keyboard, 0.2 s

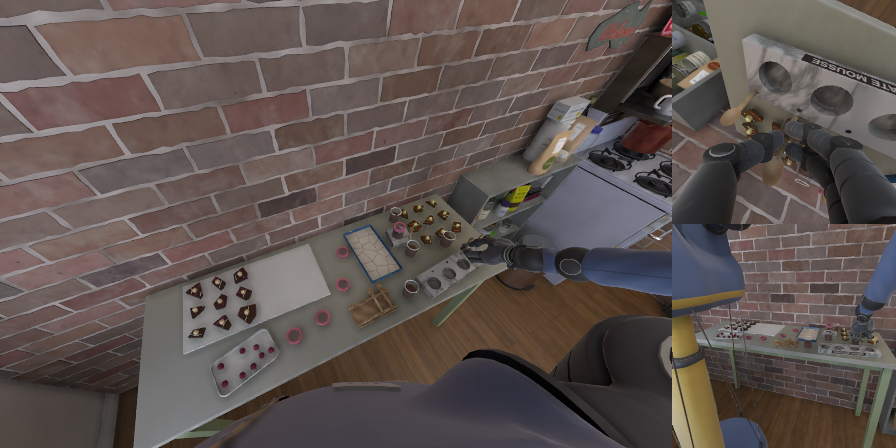R 542 786 555, -15 72 68, -75 37 -55, 0, tips 0 -11 176, 15 10 178, -15 12 178. Base. Camera 883, 0 76 65, 100 1 0

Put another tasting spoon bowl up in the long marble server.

> f5 e1 j1 x1
